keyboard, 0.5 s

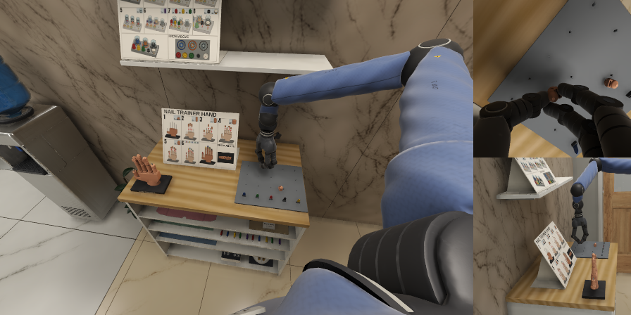R 135 663 647, 3 100 -4, 49 -5 -87, 0, tips 0 -14 175, 15 17 178, -15 -3 172. Head -26 43. Camera 744, 0 69 72, 100 0 0

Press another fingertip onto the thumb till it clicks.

> a116 r31 s10 e12
